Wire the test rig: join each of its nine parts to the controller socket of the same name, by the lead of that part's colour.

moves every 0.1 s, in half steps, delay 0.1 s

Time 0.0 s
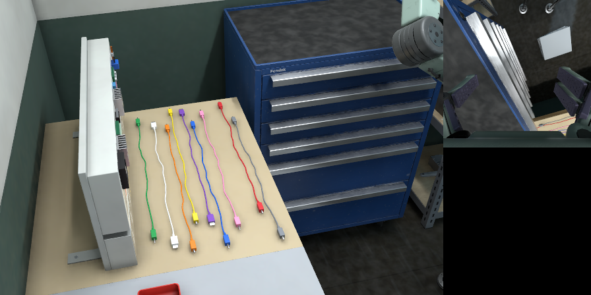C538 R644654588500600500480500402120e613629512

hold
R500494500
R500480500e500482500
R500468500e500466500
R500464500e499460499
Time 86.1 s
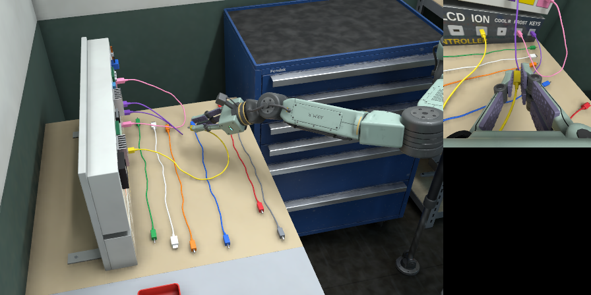C538 R478700536417546533523474594012e607661467

R430438566493468501500e413488577
R432442565493470501500e419466589
R429444565493470501500e420456604
R428448561493470501500
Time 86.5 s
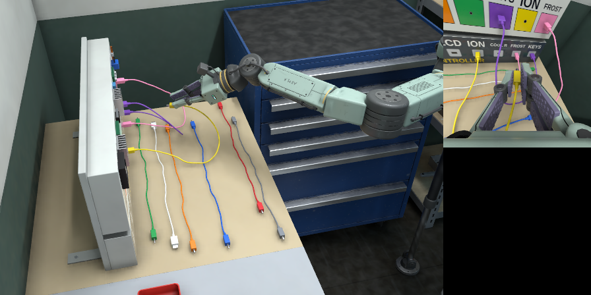C538 R463687550412546512502478598012e590659483

R426454553494470500500
R425470538494472500500
R424490514494476500500
R428504493496484499500
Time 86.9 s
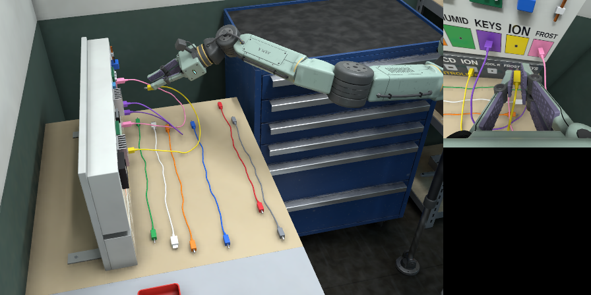C538 R445679560412546489479483596012e573655514

R441508486497492500500
R456506487
R476504493
hold
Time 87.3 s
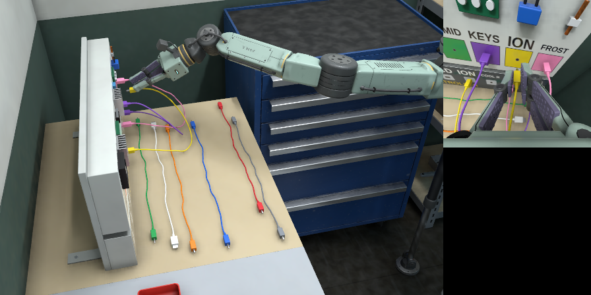C538 R436680558413546486476484596012e569658525

hold
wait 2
R500502500
R500502500
hold
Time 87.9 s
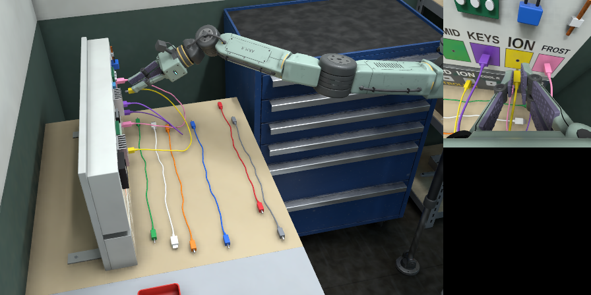C538 R436680558412546486476484596012e569658525

hold
R487500496
R476500493
R475500494
R480500497
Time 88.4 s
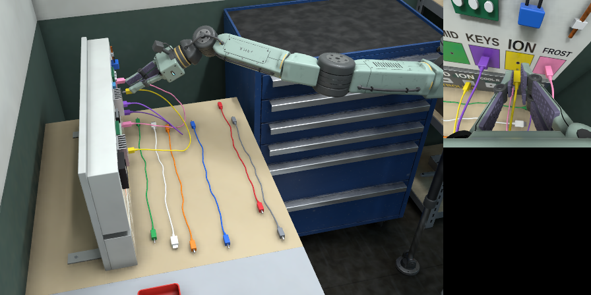C538 R433680557413547486476484596012e569659528

R486498497
R487500499
hold
hold
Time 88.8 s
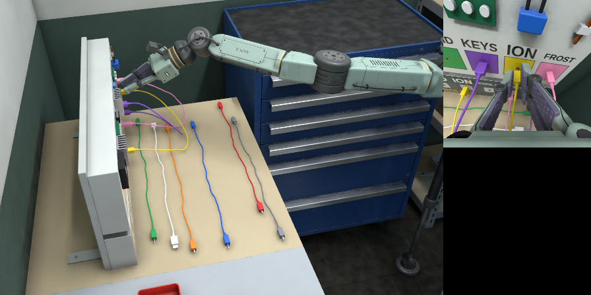C538 R429680556413546486476484596012e568660534

R499500499
hold
R497500497
R492500497
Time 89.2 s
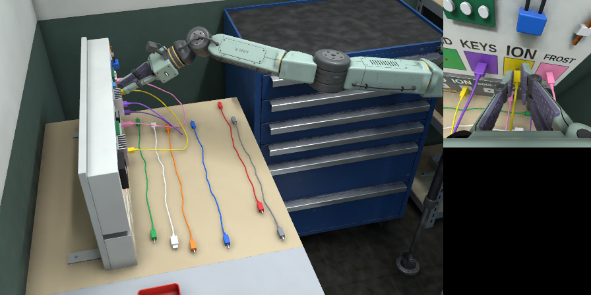C538 R429680556413547486476484596012e568660534

R483502497
R479504496500500503500
R477506494
R479506493500500506500
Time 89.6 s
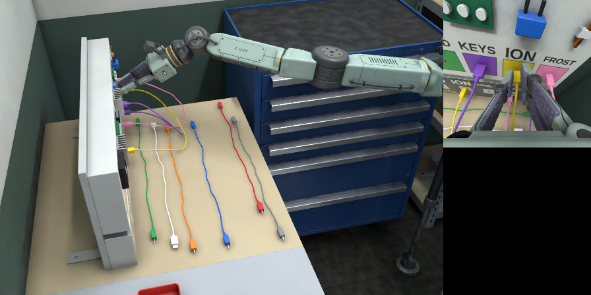C538 R428680556413548486476484596012e567661540

hold
R483508494
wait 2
R492506497
R500504497500502503510
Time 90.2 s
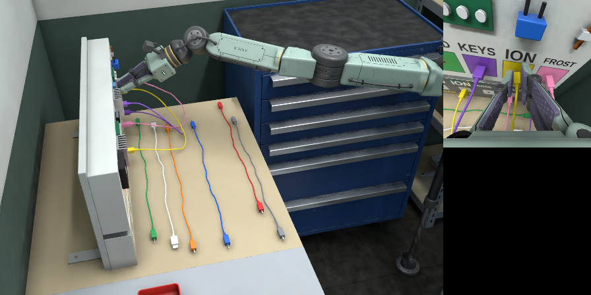C538 R428679556413547485475484596012e567661542

R500504497
hold
hold
hold
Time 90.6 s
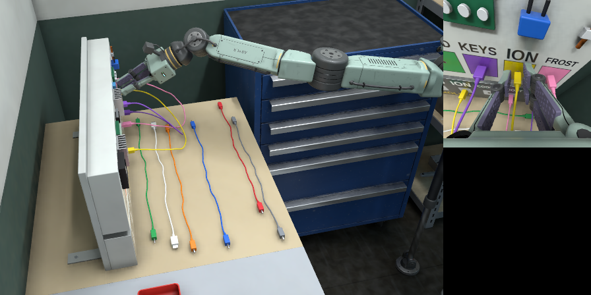C538 R428680556413546486476484596022e567661538

R501502499494500506500
R503504500490500513500
R504506501487500516500
R504506504487500516500
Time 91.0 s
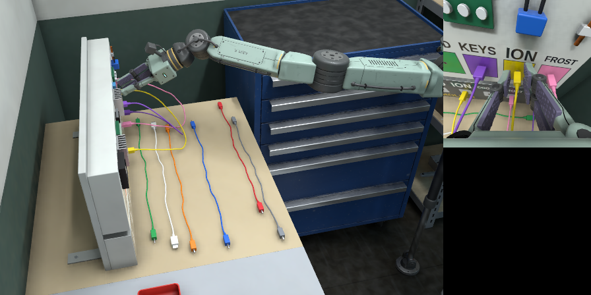C538 R428681556410540484477487596022e568661533

R504504504487500516500
R504504501487502516500
R503506500487502516500
R503506503487502516500
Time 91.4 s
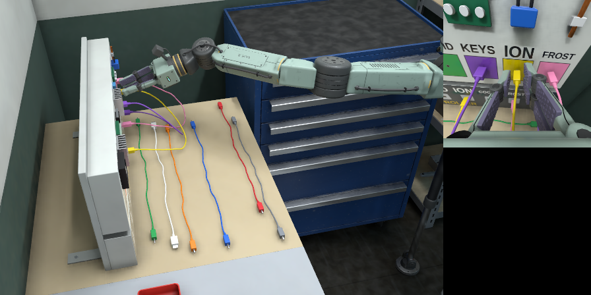C538 R429681557406530481478493597022e568662529

R503504503489502514500e499500493
R503504500491502511500
R503502500494500506500
R500502500
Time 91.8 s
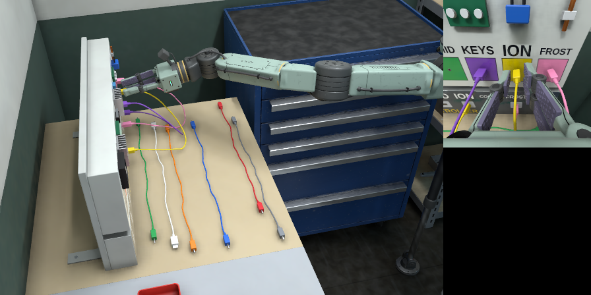C538 R430682557404518481480499598022e568663527

R499500501500500500500
hold
hold
R500500500500500500478
hold
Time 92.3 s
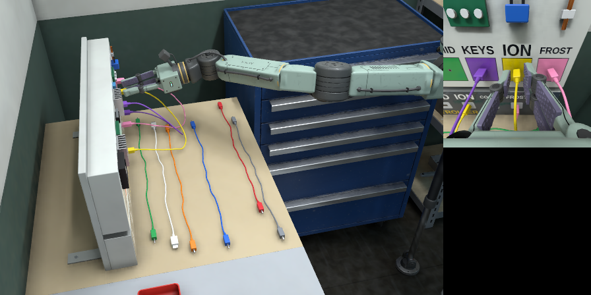C538 R429683557404518480480500598022e568663527

hold
hold
hold
hold
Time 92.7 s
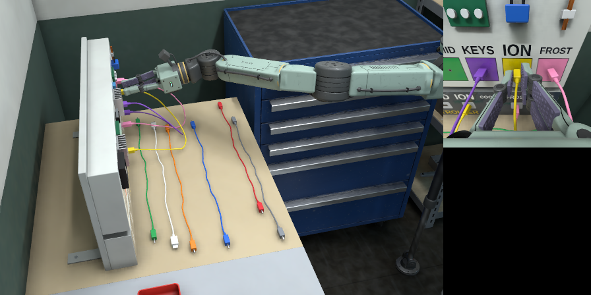C538 R430683557404518480480500598013e568663527

hold
hold
hold
hold
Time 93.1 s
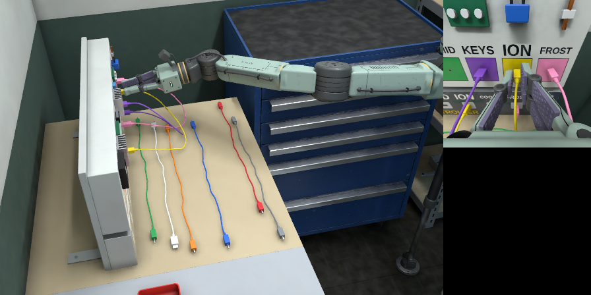C538 R429683557404518480480500598012e568663527

hold
hold
R501498501
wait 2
R494498500e499496510
R486500497500500503500e497498520
R479500496e496500527
R475500494499502504500e497504525
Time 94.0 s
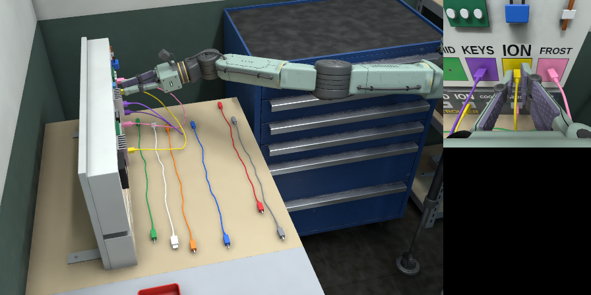C538 R429683557404518480479500598012e568662528

R476500496e494508525
hold
hold
hold
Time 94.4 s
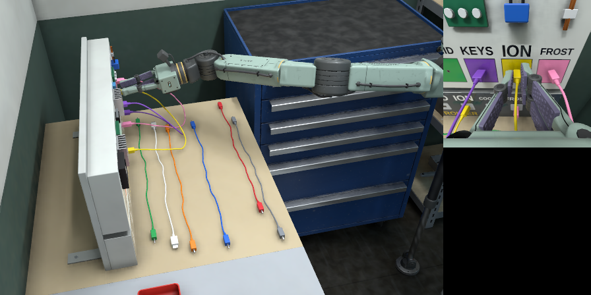C538 R428683557404517479479500598012e568662530

R492498497500502500500
R501498499
R503498500
hold
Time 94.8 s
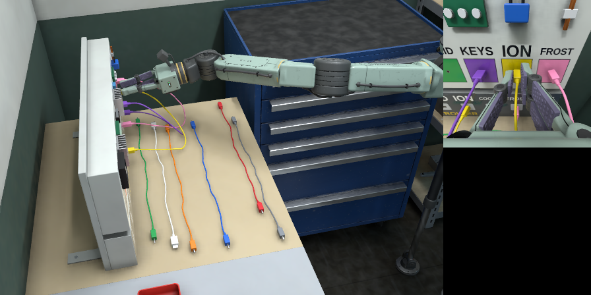C538 R428683557404517480480500598012e568661529

hold
R503498500500500500513
hold
hold
